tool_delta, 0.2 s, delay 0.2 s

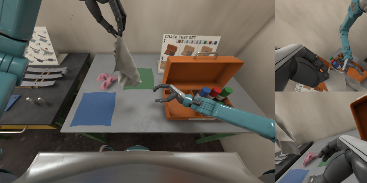R 102 409 273, -95 31 -6, -9 -9 99, 50, tips 15 15 124, 21 79 125, 4 79 125. L -66 127 325, 34 94 -3, -94 34 8, 0, tips 18 -43 123, 22 -57 125, 4 -53 124. Base. Head 0 54. Camera 1399, 0 81 58, 100 0 0

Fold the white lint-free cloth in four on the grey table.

R510512509504511498501t500500500i500500500m500500500 L500500500500500500501t500480491i498517493m500506497
